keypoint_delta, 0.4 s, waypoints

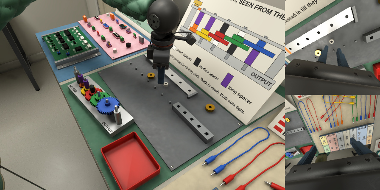R 227 203 84, 0 100 0, 51 0 -86, 110. L 44 439 538, -1 100 0, -14 0 -99, 28. Camera 485, -3 70 72, 100 4 0

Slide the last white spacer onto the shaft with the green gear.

R499499500 L517504506505501498500501499
